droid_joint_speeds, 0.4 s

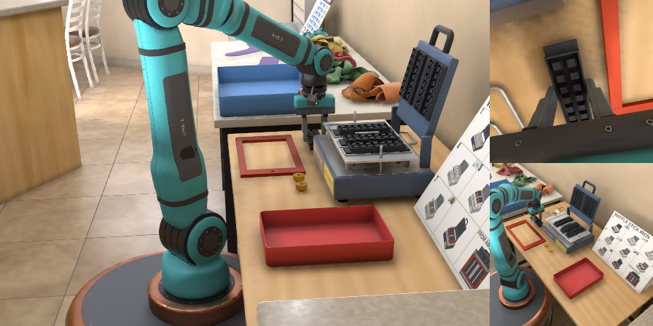R joints -62 -10 128 0 62 -52, 270 397 31, 0 0 -100, -91 -41 0, 42. Camera 764 -1367 639, -35 87 -35, 93 36 -3

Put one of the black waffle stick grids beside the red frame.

[0.00, 0.01, 0.02, 0.00, -0.03, 0.00, 0.99]
